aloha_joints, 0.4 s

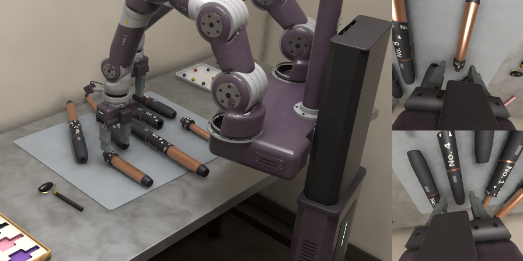R joints -14 40 39 56 0 46 -153, 529 -76 919, -1 0 -100, 23 97 0, 55. L joints 0 22 37 102 1 18 165, 402 187 920, 2 -1 -100, 24 97 0, 56. Torso joints 765. Base. Camera -467 1422 1814, 40 -78 -49, -87 -49 7
[-0.002, 0.380, 0.644, 1.777, 0.024, 0.321, 2.878, 0.59, -0.237, 0.695, 0.673, 0.976, 0.000, 0.805, -2.671, 0.58, 0.765, 0.000, 0.000, 0.000]

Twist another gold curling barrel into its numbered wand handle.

[0.016, 0.455, 0.680, 1.739, 0.032, 0.248, 2.851, 0.59, -0.239, 0.773, 0.676, 0.939, 0.000, 0.762, -2.678, 0.58, 0.765, 0.000, 0.000, 0.000]
